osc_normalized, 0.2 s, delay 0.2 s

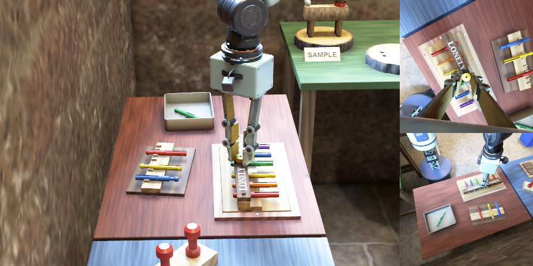R 875 341 78, 0 0 -100, 83 -55 0, 26. Camera 957 1704 837, 1 -89 -46, -100 0 -2

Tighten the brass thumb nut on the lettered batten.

[0.000, 0.000, 0.000, 0.010, 0.004, -0.114, 0.74]
